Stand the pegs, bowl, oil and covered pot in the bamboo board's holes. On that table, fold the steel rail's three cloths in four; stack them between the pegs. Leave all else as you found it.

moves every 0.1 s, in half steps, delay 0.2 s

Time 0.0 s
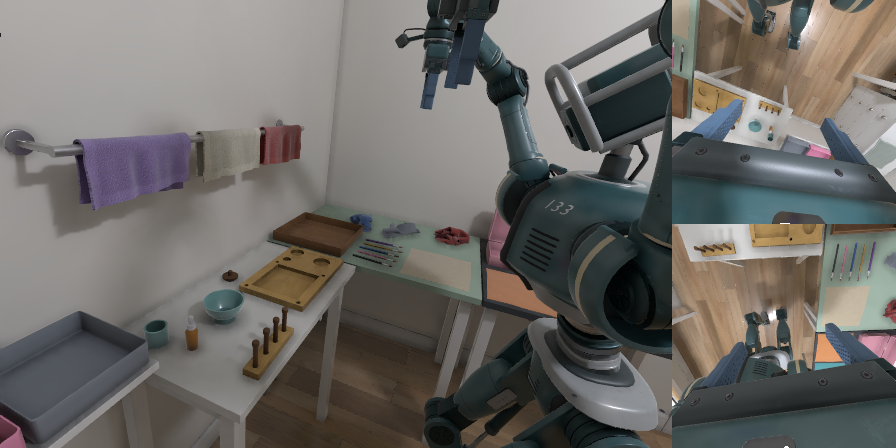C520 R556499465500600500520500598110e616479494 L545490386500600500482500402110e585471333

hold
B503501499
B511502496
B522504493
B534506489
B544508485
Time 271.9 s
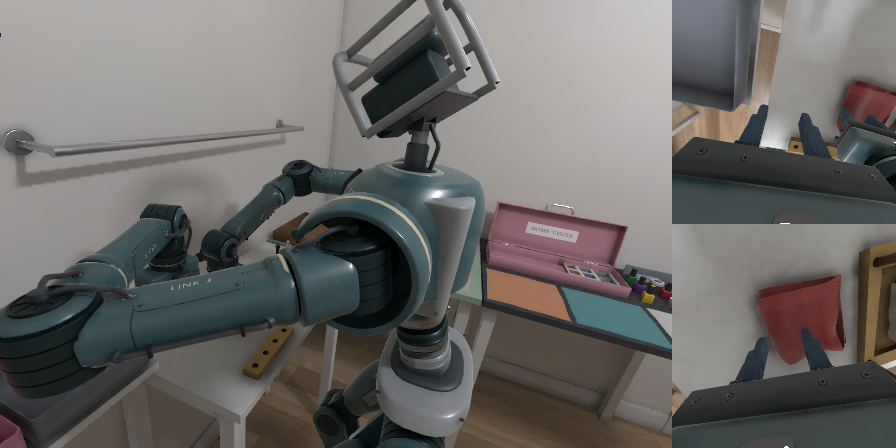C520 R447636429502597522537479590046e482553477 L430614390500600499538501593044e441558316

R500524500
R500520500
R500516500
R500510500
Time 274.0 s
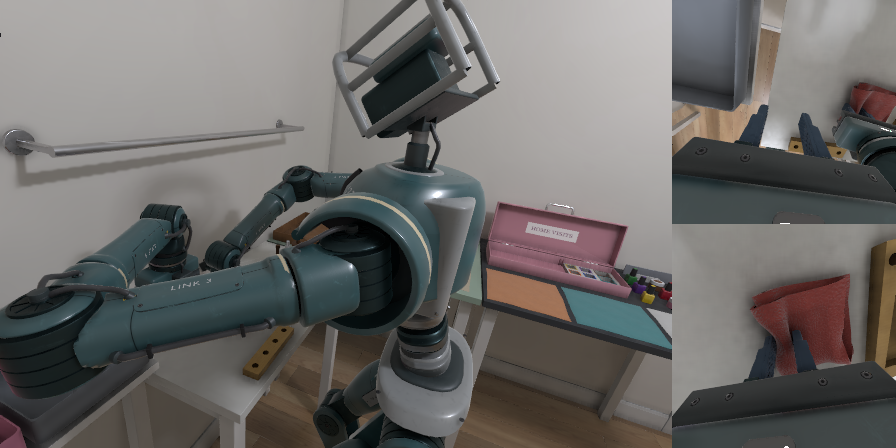C520 R448642432501597522537479591021e483557477 L430614390500600499538501593044e441558316

hold
R499504503500500500495
hold
R502504504500500500496
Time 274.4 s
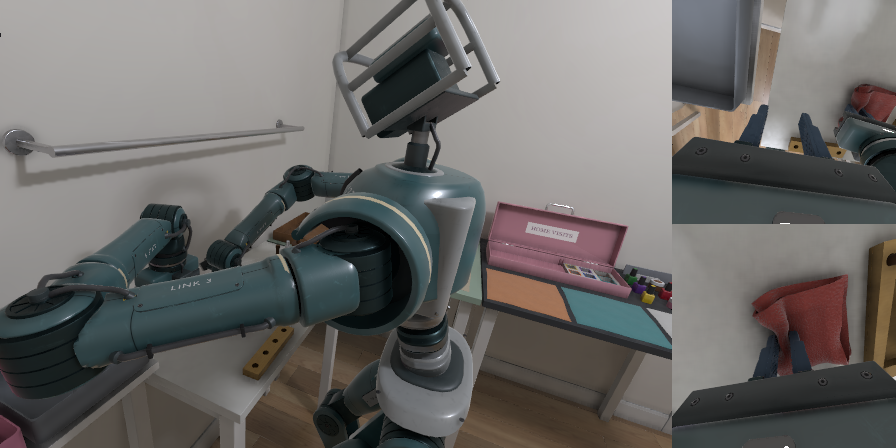C520 R448642432501598522537479591014e483556478 L430614390500600499538501593044e441558316

hold
R501504502502500499496
R502504504
R501500506499502498500
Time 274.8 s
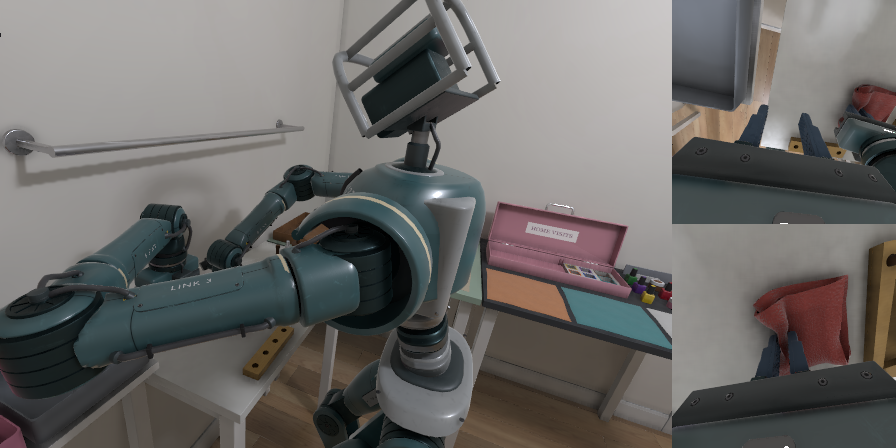C520 R448642432501598522537479591012e483556478 L430614390500600499538501593044e441558316

R503492510497502499500e505490513
R506484515496500502497e506482520
R508478519496500502497
R509472520
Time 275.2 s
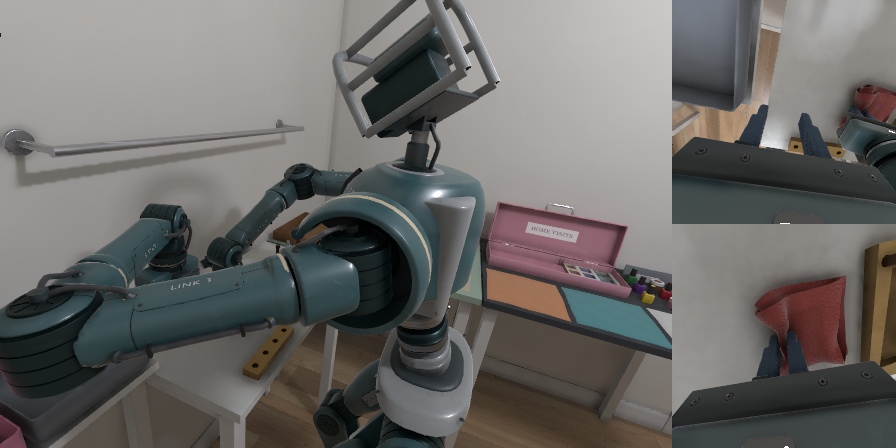C520 R448641433501598521537480591010e483555479 L430614390500600499538501593044e441558316

R510466519496500500497
R513462520494500501500
R514460522494500501500
R517454523495500503500
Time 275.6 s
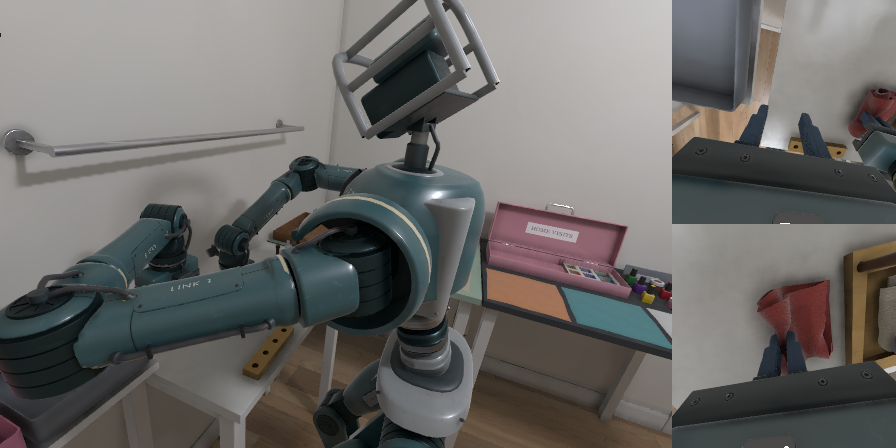C520 R450635437500598518537483591010e486551485 L430614390500600499538501593044e441559316

R519452524495500503500
R522448525495500503500
R522448525494500501500
R521446527494500501500
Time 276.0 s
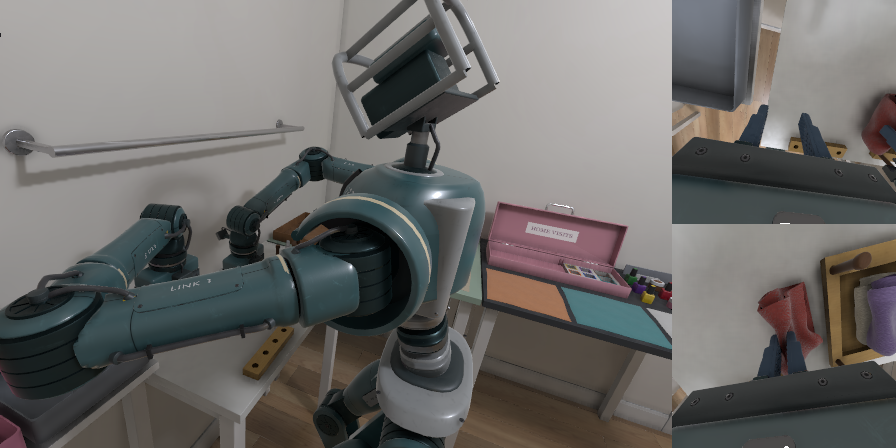C520 R454625442498599514537488592009e491545494 L430614390500600499538501593044e441559316

R519444528
R519438528498500501500
R520436525498500501500
R519436528
